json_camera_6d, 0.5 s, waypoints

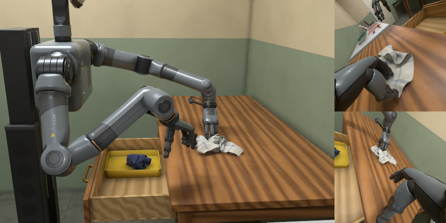R 41 132 1156, 1 95 30, 73 -21 65, 96, tips 17 -13 122, 29 106 123, 6 107 124, -13 41 67. L 190 119 1561, 0 96 27, -7 -27 96, 38, tips 16 -17 124, 26 -72 125, 6 -72 125, -13 -40 66. Base. Camera 1376, 1 -96 -29
{"right": {"position": [0.041, 0.132, 1.156], "rotation": [-0.685, -0.212, 0.697, 0.729, -0.209, 0.652], "gripper": 0.096, "thumb": [0.017, -0.013, 0.122], "index": [0.029, 0.106, 0.123], "middle": [0.006, 0.107, 0.124], "ring": [-0.013, 0.041, 0.067]}, "left": {"position": [0.190, 0.119, 1.561], "rotation": [-0.998, 0.013, -0.065, -0.066, -0.271, 0.960], "gripper": 0.038, "thumb": [0.016, -0.017, 0.124], "index": [0.026, -0.072, 0.125], "middle": [0.006, -0.072, 0.125], "ring": [-0.013, -0.040, 0.066]}, "base": [0.000, 0.000, 0.000]}

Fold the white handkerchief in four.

{"right": {"position": [0.042, 0.133, 1.157], "rotation": [-0.685, -0.213, 0.697, 0.729, -0.208, 0.652], "gripper": 0.096, "thumb": [0.017, -0.013, 0.122], "index": [0.029, 0.107, 0.123], "middle": [0.006, 0.107, 0.124], "ring": [-0.013, 0.041, 0.066]}, "left": {"position": [0.190, 0.124, 1.553], "rotation": [-0.998, 0.011, -0.064, -0.065, -0.265, 0.962], "gripper": 0.022, "thumb": [0.017, -0.025, 0.124], "index": [0.025, -0.062, 0.125], "middle": [0.006, -0.063, 0.125], "ring": [-0.013, -0.040, 0.066]}, "base": [0.000, 0.000, 0.000]}
